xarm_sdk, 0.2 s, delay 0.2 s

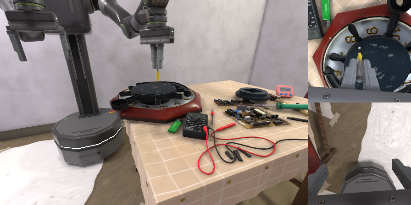R 599 26 782, 0 0 -100, 0 -100 0, 110. L 659 382 736, 0 0 -100, -75 -66 0, 10. Camera 1150 207 795, -89 28 -36, 32 95 -3
right.set_servo_cartesian([598.7, 25.7, 782.3, 179.9, 0.1, 0.0])
right.set_gripper_position(850)
left.set_servo_cartesian([658.8, 382.1, 736.3, 179.8, -0.1, -48.7])
left.set_gripper_position(81)

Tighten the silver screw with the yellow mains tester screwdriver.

left.set_servo_cartesian([659.4, 383.6, 731.0, 179.8, -0.1, -48.8])
left.set_gripper_position(10)
